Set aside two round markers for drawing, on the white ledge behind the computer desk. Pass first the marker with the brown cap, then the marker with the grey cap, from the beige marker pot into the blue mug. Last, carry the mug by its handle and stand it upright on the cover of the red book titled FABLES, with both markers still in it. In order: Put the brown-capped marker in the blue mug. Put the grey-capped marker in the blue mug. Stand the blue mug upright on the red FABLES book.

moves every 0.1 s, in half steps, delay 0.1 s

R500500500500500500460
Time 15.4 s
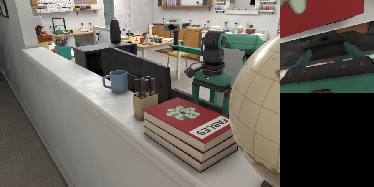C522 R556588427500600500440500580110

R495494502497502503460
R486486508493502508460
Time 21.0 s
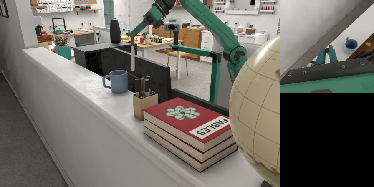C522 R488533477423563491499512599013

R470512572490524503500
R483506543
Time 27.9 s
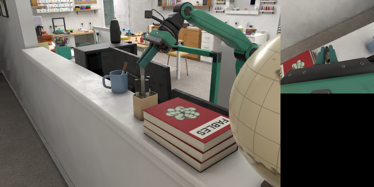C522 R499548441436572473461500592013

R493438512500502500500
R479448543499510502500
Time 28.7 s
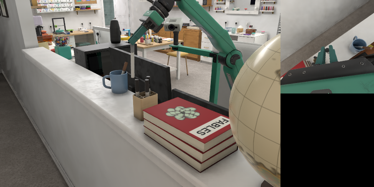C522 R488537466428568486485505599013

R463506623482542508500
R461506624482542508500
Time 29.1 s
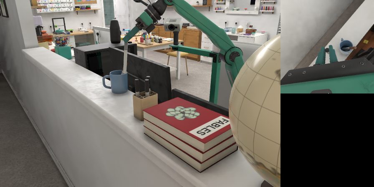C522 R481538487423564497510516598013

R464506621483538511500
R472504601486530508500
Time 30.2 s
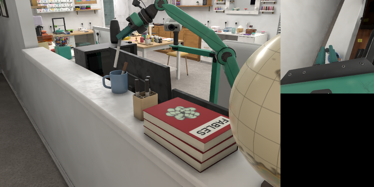C522 R474540511420559510532529590013

R496562494
R496584494
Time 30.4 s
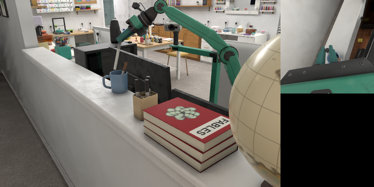C522 R474544510420559510532529590013

R494596493500498500500
R495598492
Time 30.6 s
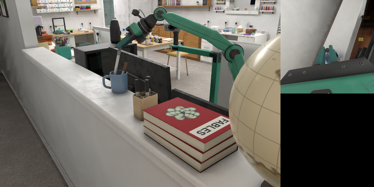C522 R473553510420559509532529590013

R497582492
R498562495500500500536
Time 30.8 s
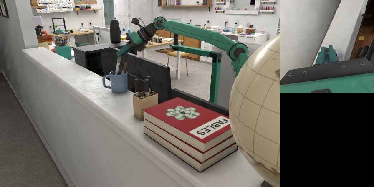C522 R473561509419559509531529591013

R499534497
hold
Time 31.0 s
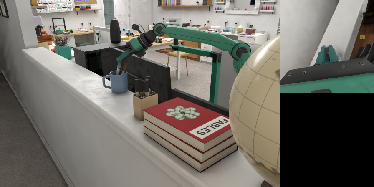C522 R472565509419558509531529591032

hold
R500500500501500498500
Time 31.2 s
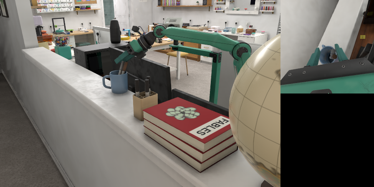C522 R473566509419558509531529591049

hold
hold
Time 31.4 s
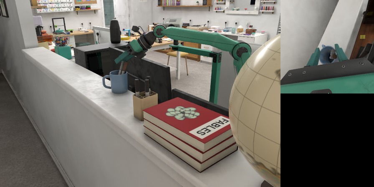C522 R473566509420559509531529591049

hold
R500484500
R499468497
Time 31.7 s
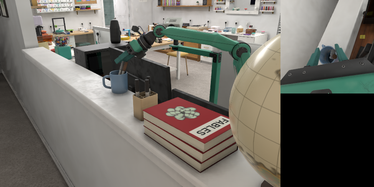C522 R472566509420559509531529591049

R497456492505494493500
R494456483512486485481
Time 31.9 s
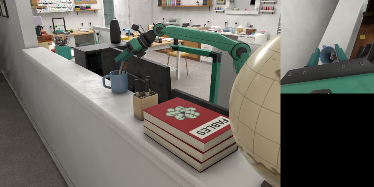C522 R472562509420559509531529591049

R492472476517480479500
R491492473520476476500
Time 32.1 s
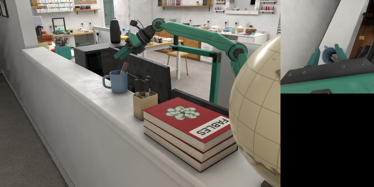C522 R472558507423563507528523593046

R487512472521474474500
R482522474519474473500
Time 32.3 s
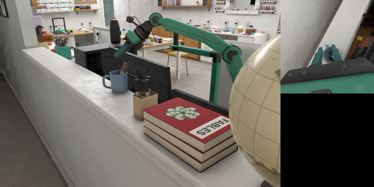C522 R471558505427568506522515596030

R474538479518474475500
R466552487518476477500
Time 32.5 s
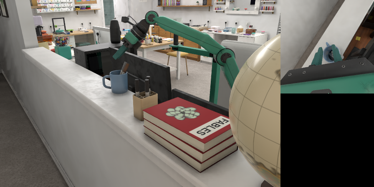C522 R469560502433574504515508599030

R464554493514480480500
R469546497510486485500
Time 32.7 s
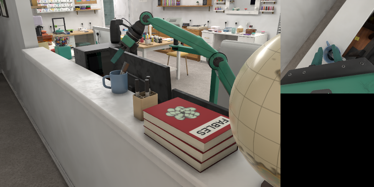C522 R466565501438578503508502600030

R481528499505492491500
hold
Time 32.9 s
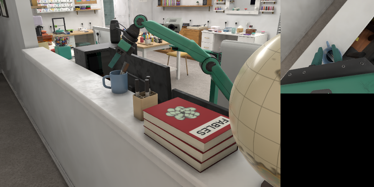C522 R464569501441581503504499600030

hold
hold
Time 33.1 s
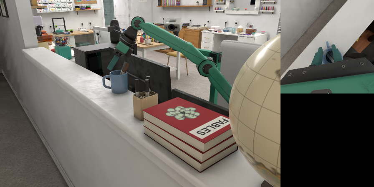C522 R463570501442581503503498600030

R491512501
R482524502
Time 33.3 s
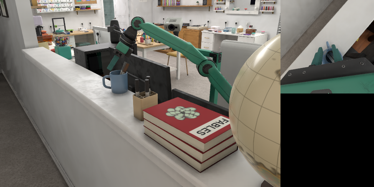C522 R463570501442581503503498600030

R469544503501500498500
R460556504
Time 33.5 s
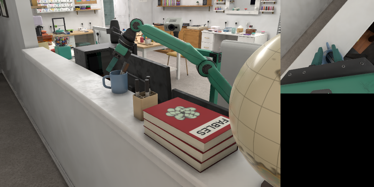C522 R461573501442582503503498600030

R454564502500500496500
R458562503499502497487
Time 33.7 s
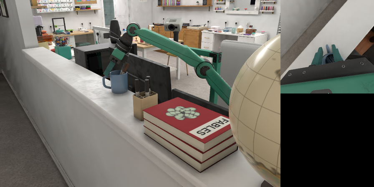C522 R457579502443582503503498600030

R470546512498504499500
R483526521496508500500
